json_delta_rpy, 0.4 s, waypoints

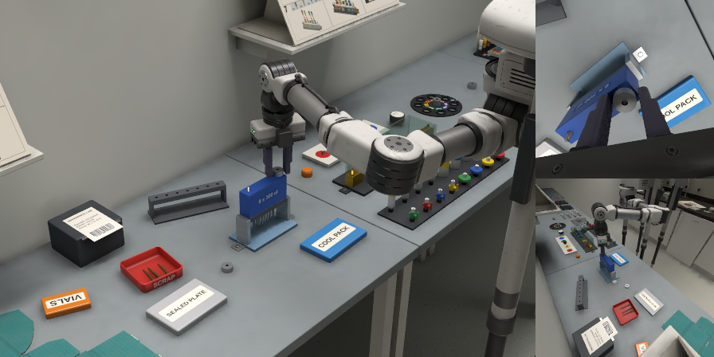R 631 281 146, 0 0 -100, -42 -91 0, 32. Base. Camera -413 1424 1038, 59 -63 -51, -73 -68 0

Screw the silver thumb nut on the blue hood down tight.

{"arm": {"position": {"x": 0.0, "y": -0.1, "z": 0.2}, "rotation": {"roll": 0.1, "pitch": 0.0, "yaw": 56.0}}}
